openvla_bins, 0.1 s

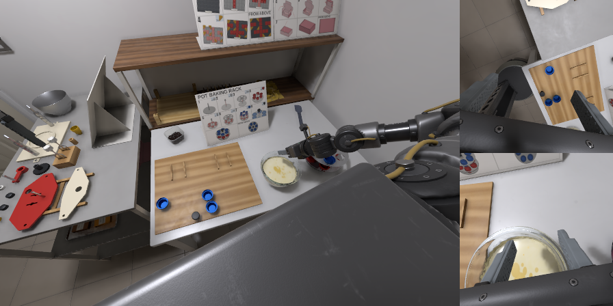R 275 -15 764, -28 5 96, 89 -35 28, 63. L -449 22 315, 0 58 81, 31 -77 55, 110. Base. Head -26 54. Camera 1511, 0 -58 -81

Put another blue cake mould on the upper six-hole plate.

110 134 124 133 122 122 146 128 128 128 128 128 128 255 128 128 128 128 128
